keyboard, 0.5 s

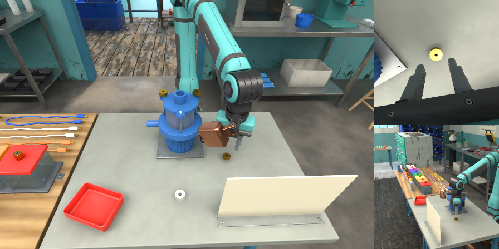R 153 506 471, 0 100 0, 96 0 -28, 39. Camera 582, 1 66 75, 100 -2 0

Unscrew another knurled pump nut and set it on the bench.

> a13 r122 w11 e58 j1
